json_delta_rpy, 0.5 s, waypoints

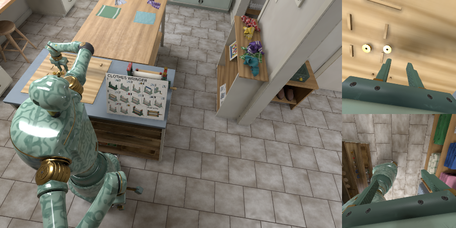R 340 -331 273, 1 0 -100, 0 -100 0, 110. L -145 664 78, -1 -1 -100, 97 -24 0, 40. Base. Camera 459 -510 1219, 14 53 -84, 99 -12 9

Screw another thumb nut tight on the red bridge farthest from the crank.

{"right": {"position": {"x": 1.0, "y": -0.2, "z": -0.8}, "rotation": {"roll": 0.4, "pitch": 0.4, "yaw": 0.0}}, "left": {"position": {"x": 0.7, "y": 0.1, "z": 0.7}}, "base": {"forward": -92.9, "left": 25.4, "turn_left": -0.1}}
